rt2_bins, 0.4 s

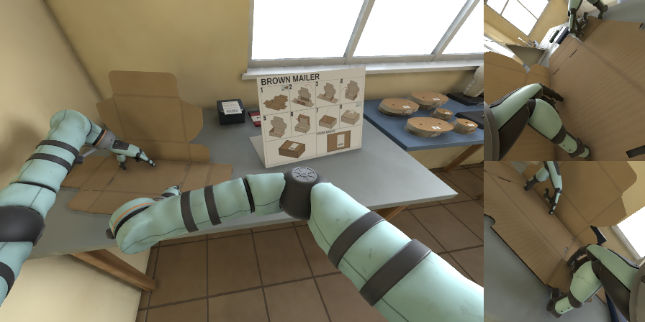R 481 165 5, 15 -1 -99, 99 -5 15, 31, tips 13 9 91, 13 69 91, 5 36 63. L 651 328 11, 9 0 -100, -12 99 -1, 61, tips 12 12 102, 13 -86 104, 5 -37 62. Base. Head -3 30. Camera 215 -6 455, 71 -4 -70, -5 -100 1

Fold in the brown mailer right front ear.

0 128 128 131 128 125 128 167 128 128 128 128 128 128 128 128 128 128 128 128 128 128 128 109 128 128 128 128 128 128 128 128 128 128 128 128 128 128
